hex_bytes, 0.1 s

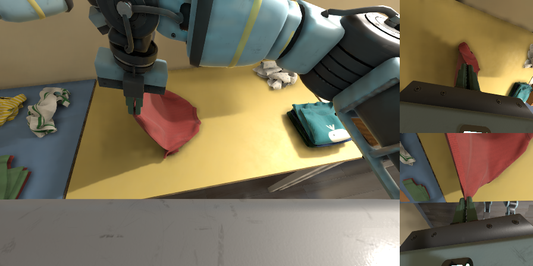R -151 265 234, -34 94 -5, 93 34 17, 4. L -206 264 496, 19 96 20, 96 -22 16, 3. Base. Head 0 58. Camera 517, 0 85 53, 100 0 0

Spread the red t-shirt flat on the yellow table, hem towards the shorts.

7F482D79B7E27FB802F297FE85C7C57DE816800F30800800800800800
